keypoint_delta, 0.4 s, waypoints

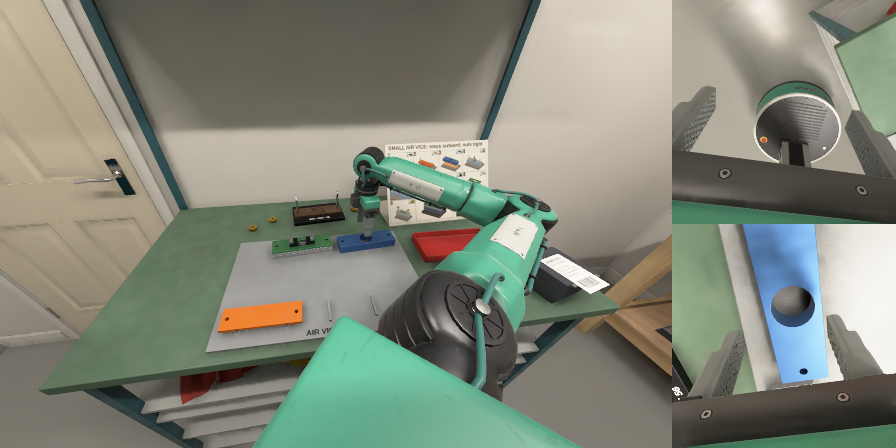R 91 428 586, 1 100 0, 21 -1 -98, 70. L -635 184 60, 0 100 0, 53 0 85, 110. Base. Head -58 36. Camera 510, 0 59 81, 100 0 0

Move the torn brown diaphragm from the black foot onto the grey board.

R393482616499500500501501501 L499500501 B500500500
